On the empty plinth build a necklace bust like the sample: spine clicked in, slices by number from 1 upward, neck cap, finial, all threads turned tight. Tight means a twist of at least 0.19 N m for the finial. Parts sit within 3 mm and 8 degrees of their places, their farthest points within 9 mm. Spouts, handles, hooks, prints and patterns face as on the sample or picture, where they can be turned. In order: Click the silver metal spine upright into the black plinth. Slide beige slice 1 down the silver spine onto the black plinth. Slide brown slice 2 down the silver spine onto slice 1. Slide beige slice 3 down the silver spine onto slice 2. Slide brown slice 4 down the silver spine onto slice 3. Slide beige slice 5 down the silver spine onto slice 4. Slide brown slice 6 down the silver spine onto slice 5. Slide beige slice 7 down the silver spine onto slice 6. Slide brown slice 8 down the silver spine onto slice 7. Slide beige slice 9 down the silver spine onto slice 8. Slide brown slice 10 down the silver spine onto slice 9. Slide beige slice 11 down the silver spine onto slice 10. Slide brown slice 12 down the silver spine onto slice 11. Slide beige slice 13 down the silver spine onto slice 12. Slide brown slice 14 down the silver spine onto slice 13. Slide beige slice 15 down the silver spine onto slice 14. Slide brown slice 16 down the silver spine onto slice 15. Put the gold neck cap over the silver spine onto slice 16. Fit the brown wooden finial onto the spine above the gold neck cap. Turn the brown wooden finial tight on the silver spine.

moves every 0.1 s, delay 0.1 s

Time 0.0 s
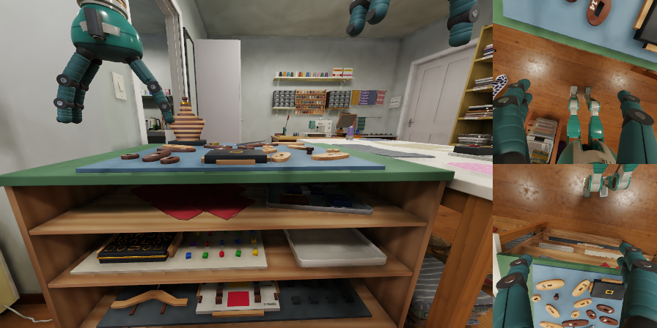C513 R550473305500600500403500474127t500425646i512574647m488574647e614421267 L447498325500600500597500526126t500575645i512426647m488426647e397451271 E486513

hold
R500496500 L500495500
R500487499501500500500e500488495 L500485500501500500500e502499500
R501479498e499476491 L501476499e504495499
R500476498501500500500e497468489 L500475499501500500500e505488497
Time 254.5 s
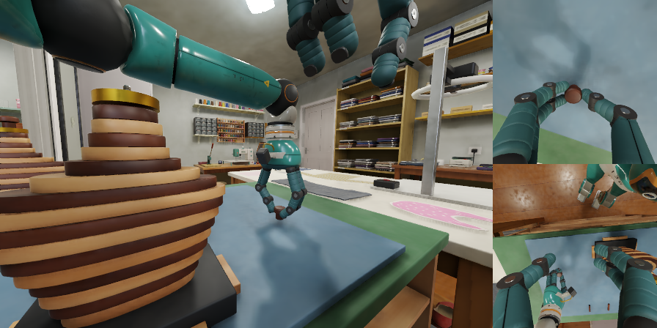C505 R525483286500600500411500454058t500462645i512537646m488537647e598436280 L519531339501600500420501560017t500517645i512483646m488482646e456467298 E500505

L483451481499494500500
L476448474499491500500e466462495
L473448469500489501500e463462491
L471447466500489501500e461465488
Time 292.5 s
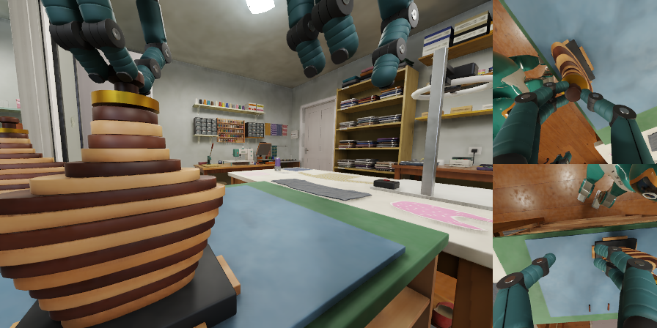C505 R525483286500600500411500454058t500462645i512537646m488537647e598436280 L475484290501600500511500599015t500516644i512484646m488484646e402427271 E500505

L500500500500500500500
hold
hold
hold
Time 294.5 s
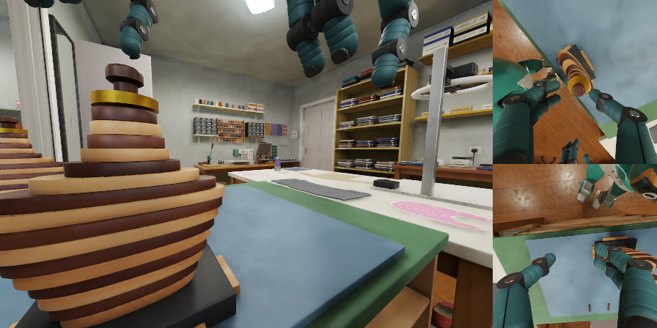C505 R525483286500600500411500454058t500462645i512537646m488537647e598436280 L469473286501600500514500599044t500531646i512470647m488470646e399425267 E500505

L446489470e457512457
L450491471
L462493477
L475496485
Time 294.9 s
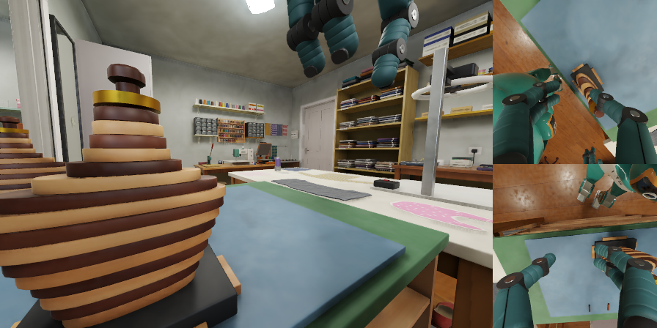C505 R525483286500600500411500454058t500462645i512537646m488537647e598436280 L448468274501600500514499599045t500531646i512470647m488470647e382430250 E500505

L484498491
L488498494
L493498496
hold
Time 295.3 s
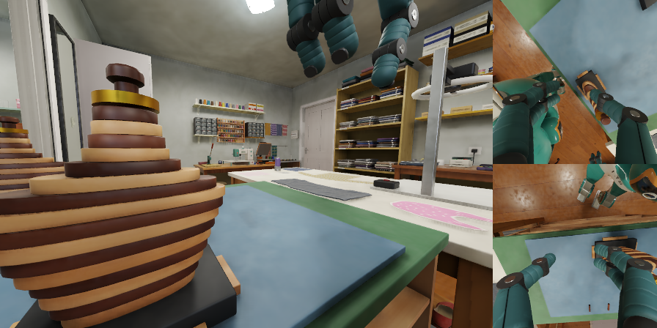C505 R525483286500600500411500454058t500462645i512537646m488537647e598436280 L441467270501600500514500599045t500531646i512470647m488470647e376434243 E500505

L500500500
hold
hold
hold
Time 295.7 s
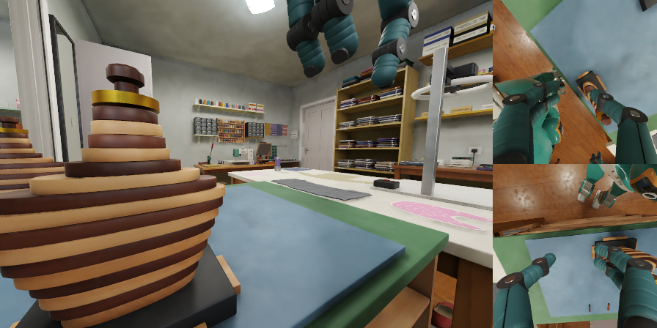C505 R525483286500600500411500454058t500462645i512537646m488537647e598436280 L441466270501600500514500599045t500531646i512470647m488470647e376435243 E500505

hold
hold
hold
hold
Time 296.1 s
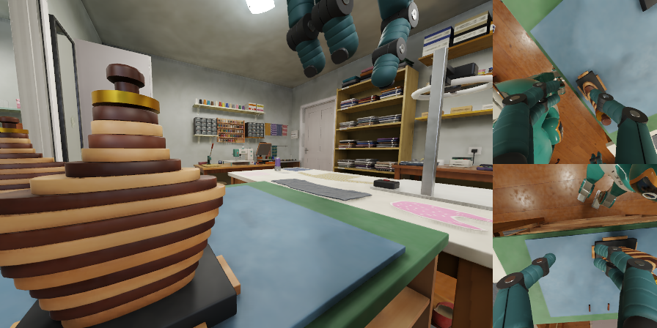C505 R525483286500600500411500454058t500462645i512537646m488537647e598436280 L441466270501600500514500599045t500531646i512470647m488470647e376435243 E500505

hold
hold
hold
hold
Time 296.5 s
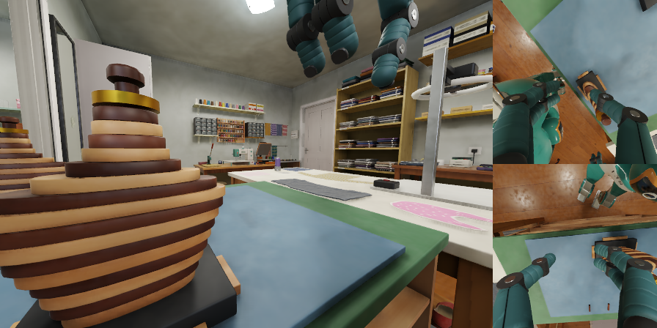C505 R525483286500600500411500454058t500462645i512537646m488537647e598436280 L441466270501600500514500599045t500531646i512470647m488470647e376435243 E500505

done
